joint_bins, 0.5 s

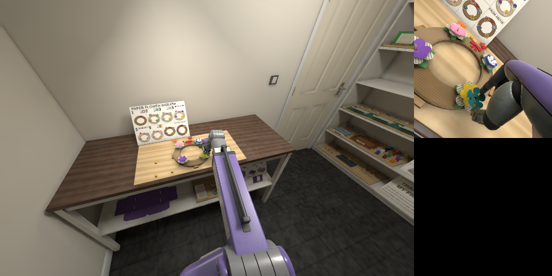R joints 14 97 18 9 -60 -15, 642 -112 101, 0 -1 -100, 100 -2 0, 12, tips 15 24 122, 15 67 123, 7 35 84, -9 30 76, -18 32 68. Torso joints 593. Base. Camera 35 138 735, 72 -30 -62, -38 -92 0

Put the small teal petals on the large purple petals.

99 132 150 151 116 88 27 128 128 128 128 128 128 128 128 128 128 128 128 128 128 128 128 128 128 128
